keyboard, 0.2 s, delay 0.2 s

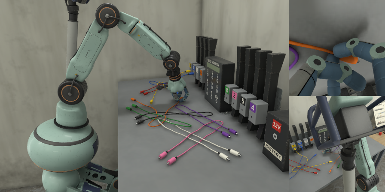R 163 444 1135, 18 94 29, 48 -34 81, 14, tips 0 28 102, 8 -1 134, -8 -2 134. Base. Camera 447, -2 33 94, 100 6 0

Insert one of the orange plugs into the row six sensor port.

> d2 r21 w6 k1 e6 z2
